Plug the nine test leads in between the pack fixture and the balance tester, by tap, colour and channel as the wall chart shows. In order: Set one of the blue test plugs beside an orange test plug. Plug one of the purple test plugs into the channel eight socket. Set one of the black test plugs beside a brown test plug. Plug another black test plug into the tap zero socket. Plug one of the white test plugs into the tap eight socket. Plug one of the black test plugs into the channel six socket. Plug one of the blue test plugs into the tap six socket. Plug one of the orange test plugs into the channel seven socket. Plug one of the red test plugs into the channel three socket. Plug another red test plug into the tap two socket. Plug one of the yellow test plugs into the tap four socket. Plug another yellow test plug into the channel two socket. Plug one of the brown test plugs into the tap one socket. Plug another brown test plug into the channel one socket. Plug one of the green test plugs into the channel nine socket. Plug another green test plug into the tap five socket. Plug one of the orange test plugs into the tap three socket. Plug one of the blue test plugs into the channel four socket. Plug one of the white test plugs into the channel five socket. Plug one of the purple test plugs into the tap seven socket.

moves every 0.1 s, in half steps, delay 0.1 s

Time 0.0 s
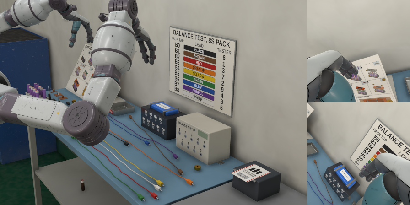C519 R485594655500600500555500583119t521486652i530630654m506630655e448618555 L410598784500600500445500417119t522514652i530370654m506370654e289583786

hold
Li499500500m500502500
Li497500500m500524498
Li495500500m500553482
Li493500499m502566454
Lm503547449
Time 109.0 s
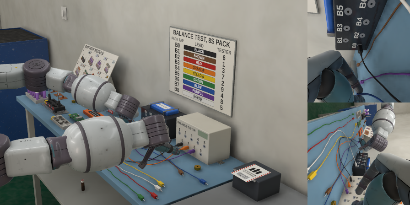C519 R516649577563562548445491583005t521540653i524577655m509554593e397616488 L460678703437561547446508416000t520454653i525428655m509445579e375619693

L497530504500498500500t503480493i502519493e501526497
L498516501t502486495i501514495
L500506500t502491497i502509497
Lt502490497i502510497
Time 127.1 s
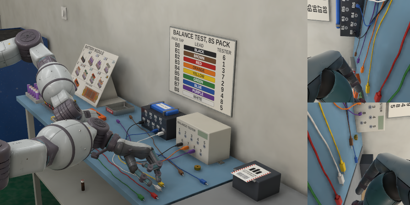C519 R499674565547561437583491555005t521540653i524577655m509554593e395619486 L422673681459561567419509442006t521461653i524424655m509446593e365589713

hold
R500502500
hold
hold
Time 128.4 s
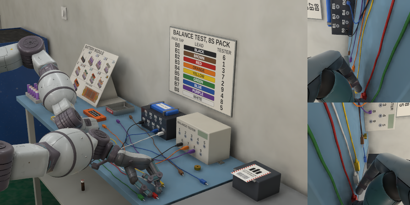C519 R499683564548561437583491555005t521540653i524577655m509554593e396619487 L422683682459562567419509442006t520461653i524424655m509446593e366597714

Rt501499501 L500508500
Ri500499500
Lt503501501
hold
hold
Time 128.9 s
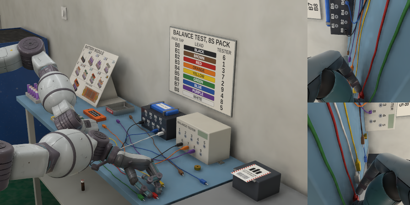C519 R499683564548561437583491555004t520541653i523577655m509554593e397619487 L422683682459562567419509442005t519460653i524424655m509446593e366597714

Rt502502500i501496499 Lt502498500i500502500
Rt502505500i501494500 Lt502495500i500505500
Li501505500
Rt502505500i501495500 Lt502495500i501506500
Rt502502499 Lt502495500i501507499
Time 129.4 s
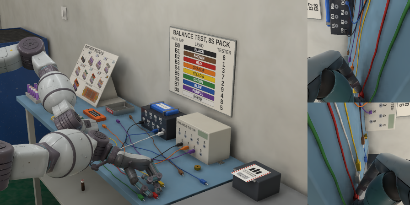C519 R499683564548561437583491555000t520543653i524573656m509554593e397619487 L422683682459562567419509442000t520456653i524425656m509446593e366597714

Rt503510497i502489496m500500498 Lt502498499i501505498
Rt503518494i503482493m500499496 Lt502490497i502512496m500500497
Rt504521493i504478491 Lt503483494i503520493m500501496
Rt503519493m500500496 Lt503480493i504523491
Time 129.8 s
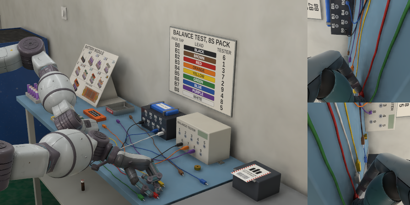C519 R499683564549561437583491555000t520546653i524572655m509553589e397619487 L422683682459562568419509443000t520454653i524427655m509446590e366597714

Rm500500496 Li504523491m500500496
R499504498m500500496 L500502500m500500496
R499492503m500500496 L504490498m500500496
R502476513499494503500 L510474497498506501500m500500496
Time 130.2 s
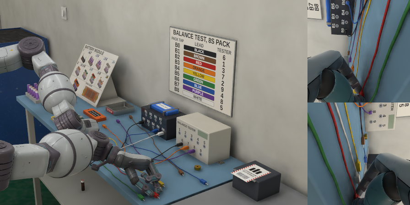C519 R499683564548561437583491555000t520546652i524572655m509553585e396619487 L422683682459561568419509443000t520453653i524428655m509446586e366597714

R504460525500482500500t504518494i504480492m500500496 L519464497500520500500t503485495i503518494m500500496e489480514
R502458535500470500500t503512497i502486496m500500496 L526464498500532500500t503492498i502511497m500500496e483494533
R503464541501464502500t503508498i501490497m500501497 L530472501500536500500m500500496e481510543
R506472544501462502500t504511497i501488496 L534480505500538500500t503489496i502514495m500499497e481504538
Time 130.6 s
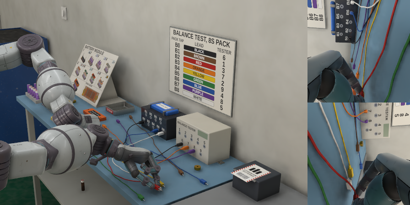C519 R500676570557561445574492567000t519545653i525571655m509553580e393618485 L427676681470562573410509456000t520454653i524428655m509446581e363595719

R511478544501462502500t504515496i502485495m500502499 L535488507500538500500t503486495i502516494e480486532
R512480546502462499500t504517495i503484494 L537488506499538498500t503483495i503517494m500499499e477470529
R511482544502462499500t504519494i503482493m500501499 L535492507499538498500t503481493i503519493e475472530
R512482546500460500500t504521493i503480492e496496496 L538490508499540498500t504479492i504520492e474474533
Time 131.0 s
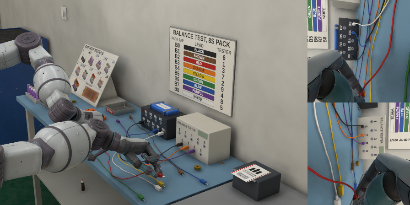C519 R503671581569561462553492584000t520545653i525571655m509556579e391619483 L436673683491561579402509482000t520455653i525429655m509445579e359591725

R514488547501460502500 L538496510499540498500e470482539
R517488547503462501500 L540500513497540499500t504480493i503521492e471486537
R518490549503462501500 L540500513497538499500i502521492
R518490549500462500500 L540500513497538499500
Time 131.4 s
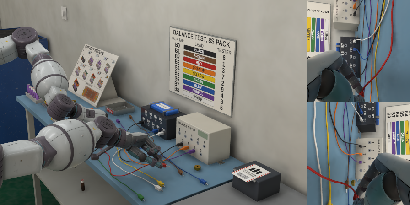C519 R506668592577562483528492596000t519545653i524570655m509556578e393618484 L445672685513561578401509510000t519454652i524429655m509445579e354588732

R519492547500462500500 L541502515499538498500
R521492546500464500500e512494510 L541504515499538498500e465522551
R521494541503468501500e526490521 L536504513497534499500e467536555
R519498538501472502500e528488524 L532504515497530499500e470530546
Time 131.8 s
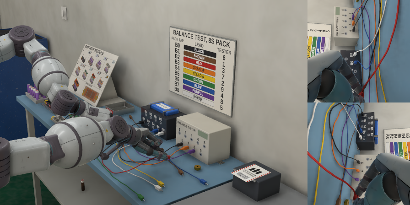C519 R510666602579561504501492600000t519545653i524570655m509556578e398617488 L454672687533561572407509536000t519454652i524429655m509445579e347591742

R519496533500474500500 L532504515499528498500
R519498533500474500500 L531504513500528500500
R519498533500474500500 L534504514498528501500
R521498538500472500500 L537506515497530499500
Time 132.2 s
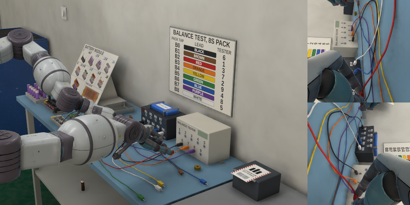C519 R514665612576562521480492598000t519545653i524570655m509556578e403615494 L463673690548561563417508556000t519454652i524429655m509445579e343593747

R526500547500468500500t505519493i503482493 L545508522497534499500
R531500554500464500500t505518494i503483494 L550512524497538499500
R537502555500462500500i503482493 L555514529499538498500
R540504554501466502500t506521493i504480492 L557514530499534498500e497506504
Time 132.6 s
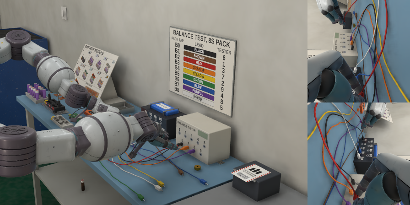C519 R520665623568562539456492589000t519545653i524571655m509556578e413616506 L473675694563561549434508575000t519454652i524429655m509445579e339597751

R541506551500476500500 L557514530497528499500e511500490
R537506542500486500500i503480492 L551512526498518501500t506480493e513502487
R528506529t505519494i502482493 L537510520
R517504516t504512496i500488496 L522504513
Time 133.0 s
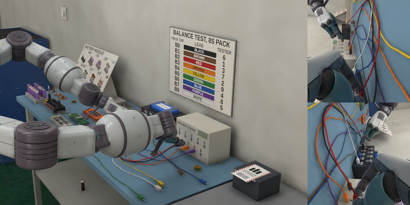C519 R527667633562562548445491583000t520545653i525570655m509556578e422618519 L484677699568562539444509583000t520454653i524429655m509445579e342597749

R507504505499500498500t504509497i501492497 L507504505500502500500t505482494i503519493
Lt504488497i502512496
Lt504491498i501509497m500499500
hold
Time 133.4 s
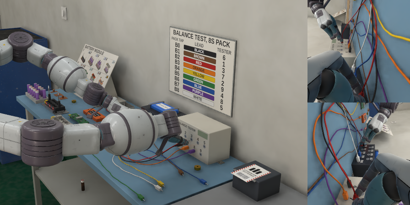C519 R528667633563561548445491583000t521544653i525571655m509556578e423618520 L485678700569562539445509583000t521455653i524428655m509445578e343597748

R500500500
R504498503 L503498501t502490497
R507496505501500497500 L504496504
R508496507 L508496507
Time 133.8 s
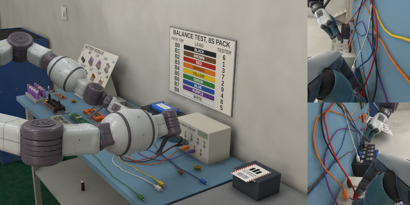C519 R529667634563561548445492583000t521544653i525571655m509556578e423618521 L486677700569562539445509583000t521455653i524428655m509444578e343597748

R508498507 L508498507
R508500507 L510500506
R510502506 L510502506
L506502504
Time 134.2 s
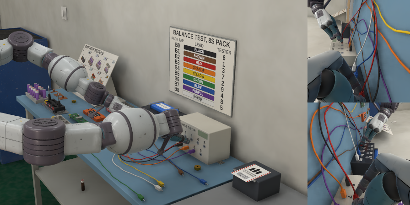C519 R530667635563561548445492583000t521544653i525571655m509556578e424619523 L487677701569562539445509583000t521455653i524428655m509444578e344597747

R504500503t501510497i501490497 Li502510497
Rt501512496i501488496 Lt502488496i502512496
Rt502514496i502486496 L504502503t502485495i503515495
Rt502517495i503483494 Lt502483494i503518494
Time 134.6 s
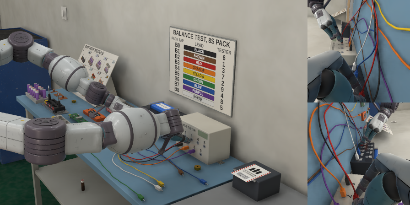C519 R531666635563560548445492583000t521545653i524571655m509556578e424619523 L488677701569562539445509583000t522455653i524428655m509444578e344597747

R505504502t503520493i504479492 L506502504t502479493i503521492
R509506504t503522492i504478491 L508504507t502478492i503523491
R509506504 L509506509
R509504504 L509506509t503478492
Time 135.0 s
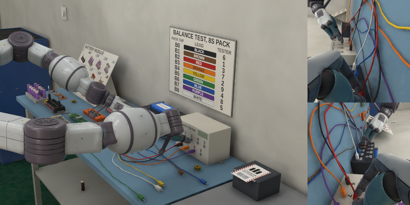C519 R531667636563560548445492583000t520545653i526571655m509556578e425619524 L488677702569562539445509583000t521454653i524428655m509444578e344597747

R507504505 L507504505
L507502505
R510506506 L511506508
R513506507 L512508510
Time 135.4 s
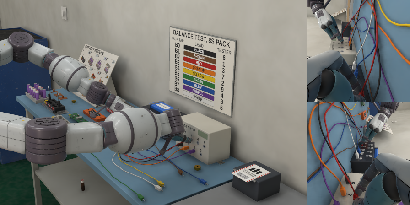C519 R532667636563560548445492583000t520545653i526571655m509556578e425619525 L489677702569562539445509583000t521454653i524428655m509444578e345597746

R513506509 L513508513
R516508510 L516508514
R519508511 L518508513
R519508511 L519508515
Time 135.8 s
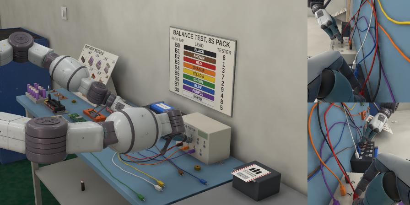C519 R532667636563560549445492583000t521545653i526571655m509556578e426619526 L489677702569562538446509583000t522454653i524429655m509444578e345597746

R516508510 L518510513
hold
R512508505 L512508510
R509506504 L508508507
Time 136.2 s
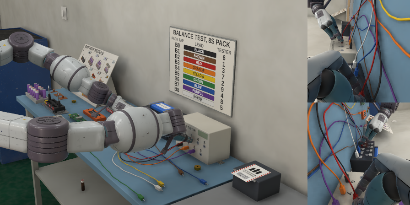C519 R533667637563561548445492583000t521546653i526571655m509556578e426619527 L490677703569562538446509583000t521454653i524429655m509444578e345597746

R505504502 L504506504
R503504501 L504504503
R500502500 L501504502
R497502499 L500502500
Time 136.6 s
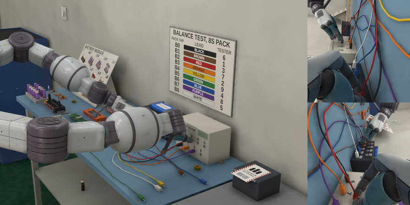C519 R533667637563560548445492583000t521545653i526571655m509556578e425619526 L490677703569561539445509583000t521454653i524429655m509444578e345597746

L500502500
Rt503514496i501485495
Rt502509498i500490497 Lt503482494i503519493
Lt502489497i502512496
Rt503510497 L500502500t502491497i502511496
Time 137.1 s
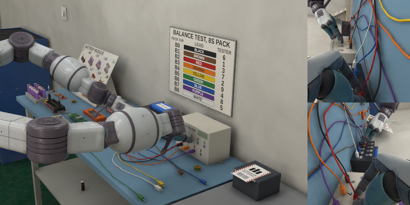C519 R533667636563560548445492583000t520545653i524572655m509556578e425619525 L490677703569561539445509583000t520455653i524428655m509444579e345597746

hold
Rt502506498i501493498 Lt502493498i501507498
Rt500501500i500498500 Lt500498500i500502500
Rt500499500i500501500 Lt500501500i500499500
hold
Rt500499500
Ri500501500 Lt501501500i500499500
Rt501496500i500504500 Lt500504500i499497500
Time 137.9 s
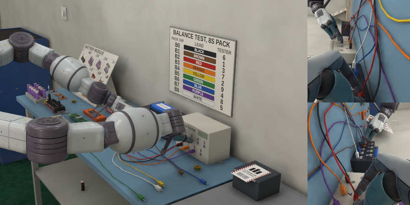C519 R532667636563560548445492583002t519543653i524573656m509556578e425619525 L490678703569562539445509583002t520457653i524426655m509444579e345597746

Ri499505499 Li499496500
Ri500503500m500500502 Lt500503500i499498500m500501502
Rt501499500i500501500m500499506 Lt501501500i500499500m500499505
Rt501500500i500499500m500497507
